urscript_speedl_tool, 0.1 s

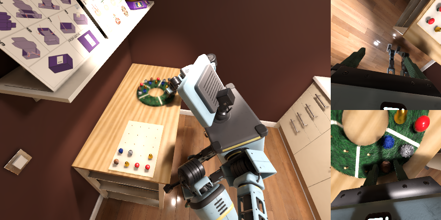R 63 954 1071, -20 94 28, 78 -3 63, 43. L 101 733 201, -1 100 0, -18 0 98, 110. Base. Camera 1837, 2 73 68, 100 -3 0

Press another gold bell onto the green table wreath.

speedl(in_tool([0.041, -0.011, -0.120, 0.02, 0.00, -0.04]), a=5) # right
rq_move(155) # right
speedl(in_tool([0.000, 0.000, 0.000, 0.00, 0.00, 0.00]), a=5) # left
rq_move(0) # left
set_base([0.000, 0.000, 0.00])
